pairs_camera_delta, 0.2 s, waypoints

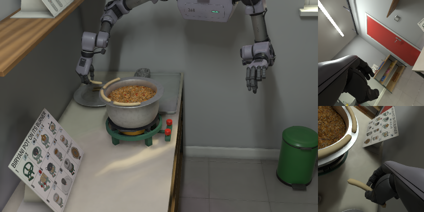R -364 -136 1978, 12 61 79, -44 74 -51, 10, tips 15 34 124, 22 59 125, 5 59 125, -12 41 61, -27 39 55. L 383 -70 1514, -5 98 -19, 48 19 86, 34, tips 15 -23 124, 23 -71 126, 5 -72 126, -11 -40 66, -27 -38 59. Base. Camera 1122, -4 -86 -51

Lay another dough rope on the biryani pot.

R: position x=+36 y=-30 z=-65 rotation rx=-2.1 ry=-21.6 rz=-20.9 grip=-10 thumb thumb_x=+0 thumb_y=+5 thumb_z=-1 index index_x=+0 index_y=-2 index_z=+0 middle middle_x=+0 middle_y=-1 middle_z=+0 ring ring_x=+0 ring_y=-1 ring_z=+1 little little_x=+0 little_y=+0 little_z=+0 | L: position x=+0 y=+1 z=+0 rotation rx=+0.1 ry=-0.1 rz=+0.2 grip=+1 thumb thumb_x=+0 thumb_y=+0 thumb_z=+0 index index_x=+1 index_y=-1 index_z=+0 middle middle_x=+0 middle_y=+0 middle_z=+0 ring ring_x=+0 ring_y=+0 ring_z=+0 little little_x=+0 little_y=+0 little_z=+0 | base forward=+0 left=+0 turn_left=+0.0
